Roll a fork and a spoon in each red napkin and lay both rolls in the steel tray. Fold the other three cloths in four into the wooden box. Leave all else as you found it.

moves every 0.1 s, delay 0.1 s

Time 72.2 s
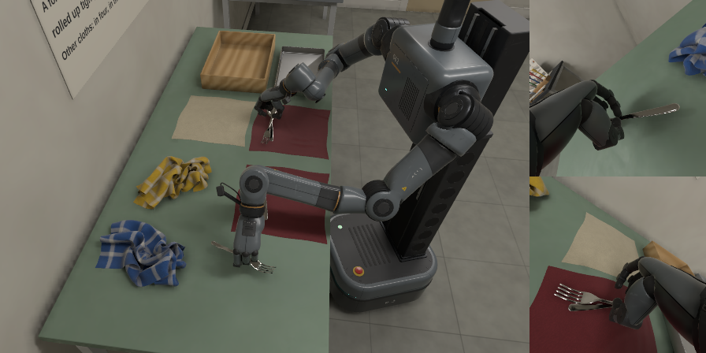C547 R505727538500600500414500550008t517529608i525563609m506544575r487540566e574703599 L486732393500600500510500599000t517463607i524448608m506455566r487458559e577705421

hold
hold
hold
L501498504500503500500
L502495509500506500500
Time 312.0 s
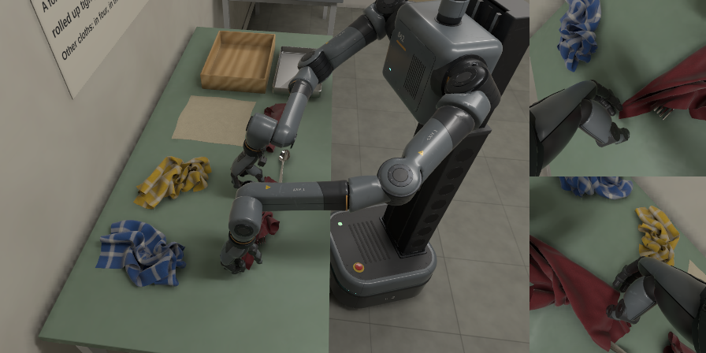C547 R491728454537593497408538508036t517521623i526573624m506573625r487541567e540674534 L490735391550587499587450499036t517480624i526427625m506427624r487460567e574665402

hold
R501505499
R503508499
R505510499
R504509499
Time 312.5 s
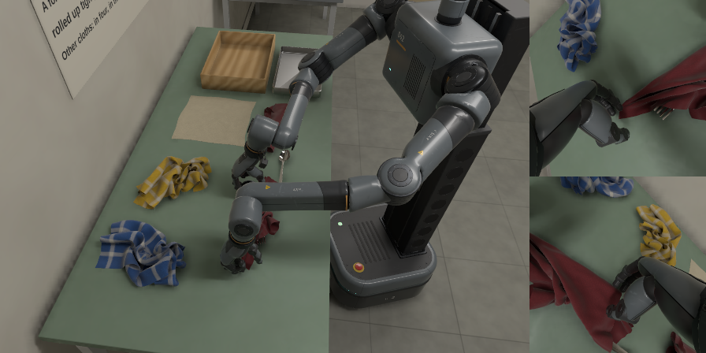C547 R492731454537593497407537508036t517521623i526573624m506573625r487541567e541675534 L490735391550587499587450499036t517480624i526427625m506427624r487460567e574665402

R503506499
hold
hold
hold
R499504500 Li501493500
R499508500
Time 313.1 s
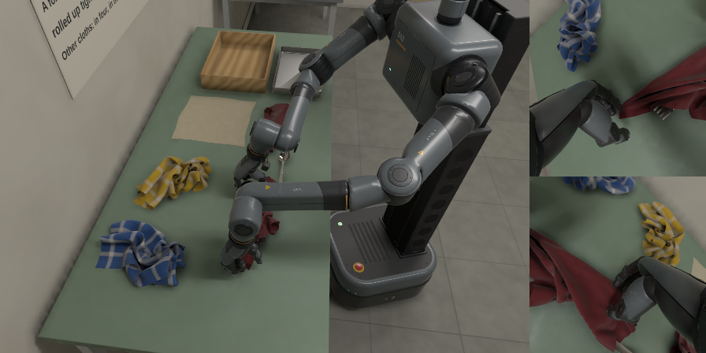C547 R493732454537593496407537508036t517521623i526573624m506573625r487541567e541676534 L490735391550587499587450499036t517480624i526427625m506427624r487460567e574665402

R499509500
R500507499
R500505499
hold
hold
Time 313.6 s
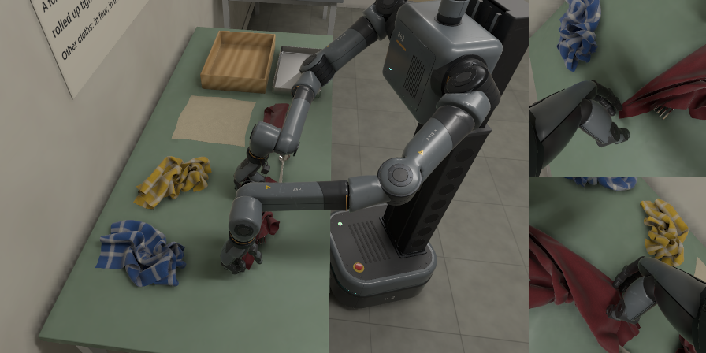C547 R493736454537593496407537508035t517521623i526572624m506573624r487541567e542677533 L490736391550587499587450499037t517480624i526426624m506427624r487460567e574665402

R499502500 L500503500500500500500
R497502500i500501501 L498503500500498502500
R494502501m500501500 L495503501500496504500i501494501
R490502501i500503501 L491503502500494506500
R487502501 L488503503499493508500
R485502501i500504500 L487504503499492509500i500495501
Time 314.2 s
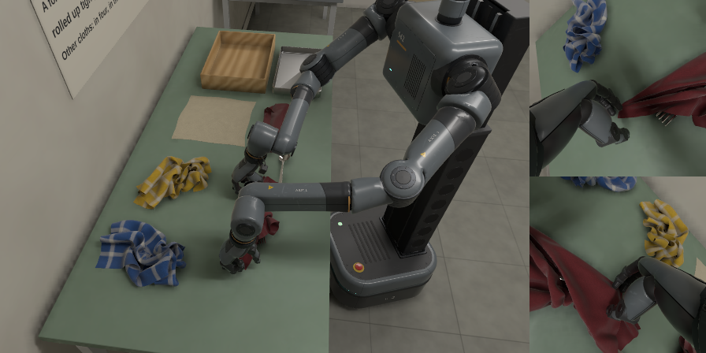C547 R490736454537593496407537508034t517521623i526571625m506572624r487541567e542676532 L488736392544590502590456503037t517480624i526426624m506427624r487460567e576666401

R485502502i500505500 L487504503499492509500
R486502502m500502501 L487504504499492508500
R486502501i500505501 L487504504499492508500i500496501
R486502501 L486504504499493507500
R486502501 L486504504499493506500i500497501
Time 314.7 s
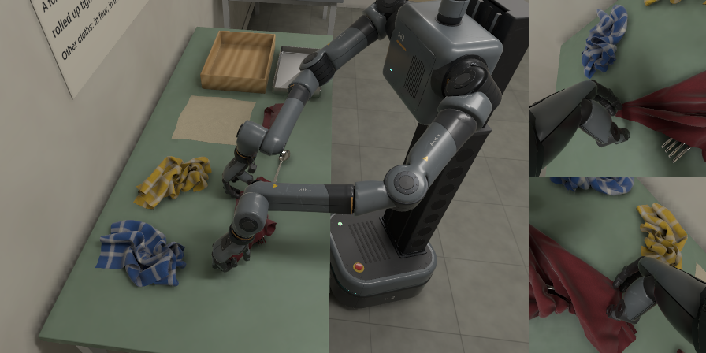C547 R482735454537593496407537508035t517521623i526572624m506573625r487541567e541671527 L480737394527596505594472519037t517480624i526425625m506427624r487460567e578670400

R486503501i500505501 L486504504499492505500
R487503501 L487504505499492505500
R489503502 L489504504499494504500i500497500
R492503501 L492504502499496503500
R495503501 L495503501499498502500
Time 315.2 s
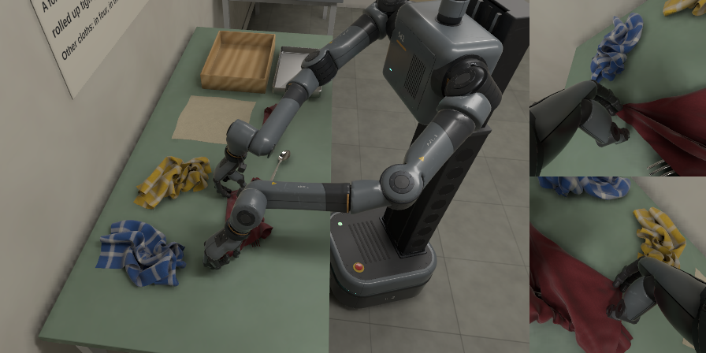C547 R476735455537593496407537508035t517521623i526572625m506573625r487541567e542667522 L474737396518598506593481530037t517480624i526426625m506427624r487460567e577671403

L498503501
Rm500501500
Ri501506500 Li500498500
L499502500
L500498500
L500493500
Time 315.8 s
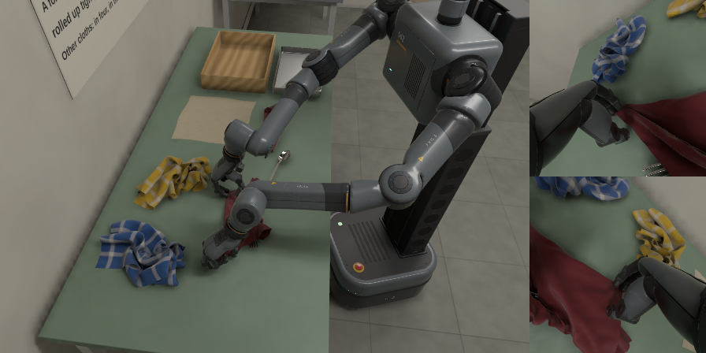C547 R475735455537593496407537508036t517521623i526573624m506573625r487541567e542666521 L473737396516599505593483532037t517480624i526426625m506427624r487460567e577672403

L503489502499501502500i500501500
Ri500505501 L508488506499503506500e520500482
L514491509498506510500i500502500
L516495511497507512500
L517498512497508513500
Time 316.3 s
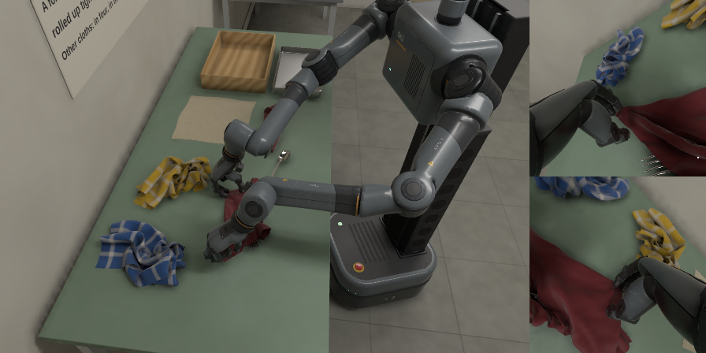C547 R475735455537593496407537508036t517521623i526573624m506573625r487541567e542666521 L476732398508600503596492528037t517480624i526426625m506427624r487460567e585672396

L517498513498508513500
Ri500505501 L518498513498508513500
L517498513498508513500
L514499510498507511500
L510500507499505508500
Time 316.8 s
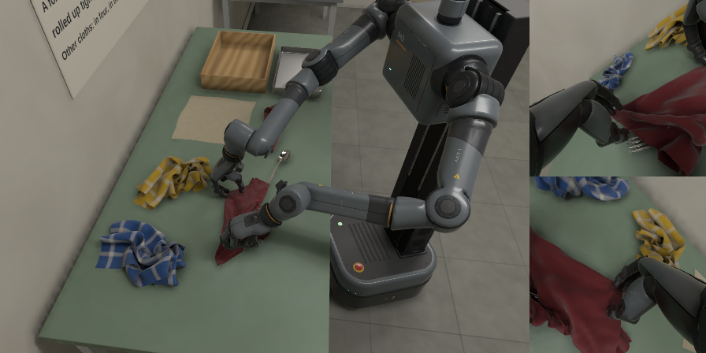C547 R475735455536593496407537508036t517521623i526573625m506574625r487541567e542666521 L485730406481598498597519512036t517480624i526427625m506427624r487460567e607678389

Rm500499500 L504500504
Ri500504501 L500501501500501501500
L499501500
hold
L500501500
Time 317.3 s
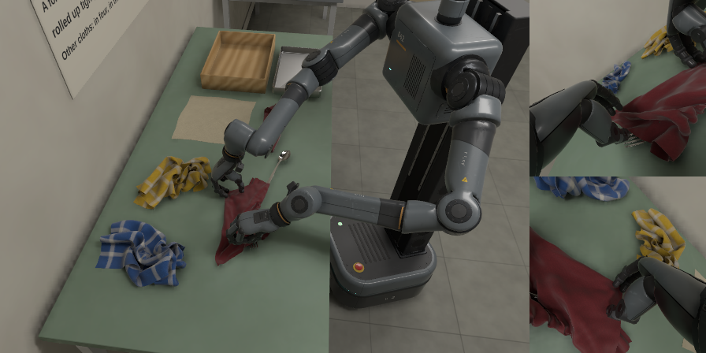C547 R475735455536593496407537508035t517521623i526573625m506573625r487541567e542666521 L487730407476597498597524508036t517480624i526427625m506427624r487460567e609679389

L499505499
L499509499
L499510499
L499509500
Ri501505500 L499506500
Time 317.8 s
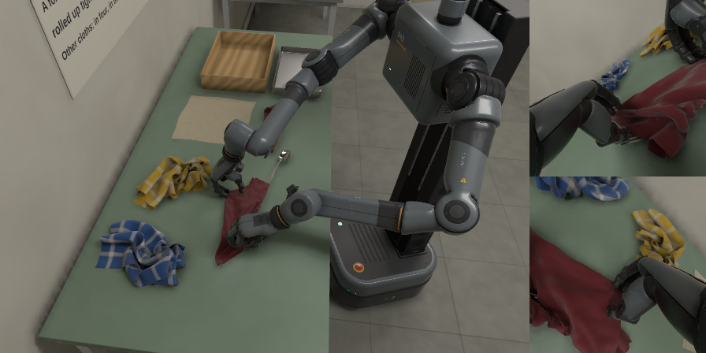C547 R475735455536593496407536508035t517521623i526573625m506573625r487541567e542666521 L487733407476597498597524508036t517480624i526427625m506427624r487460567e609680390

hold
hold
hold
Ri500505501 L499503500
L499505500
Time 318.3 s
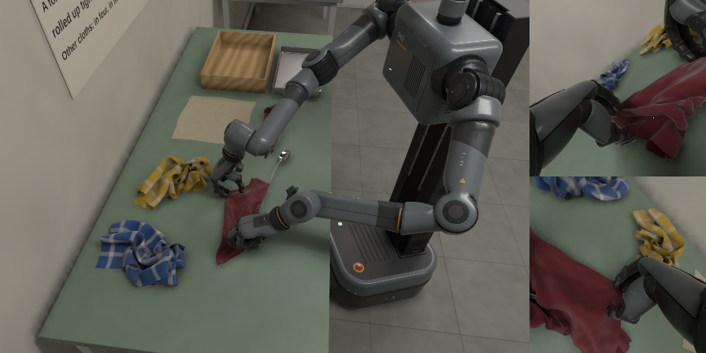C547 R475735455536593496407537508036t517521623i526573624m506573625r487541567e542666521 L487735407476597498597524509036t517480624i526427625m506427624r487460567e609681391

Lt500500499
L500502499
hold
hold
hold
